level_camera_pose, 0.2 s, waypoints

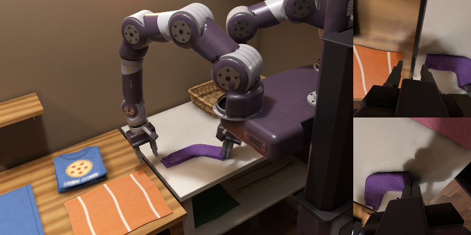R 108 783 1002, -19 98 8, 89 20 -41, 6. L -184 737 962, 7 100 4, 89 -8 45, 50. Base. Camera 806, -5 52 85, 99 10 0
R527696501481598508589520459006 L454684490507600504589492545050 B500500500

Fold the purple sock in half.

R522689502480598506592520466007
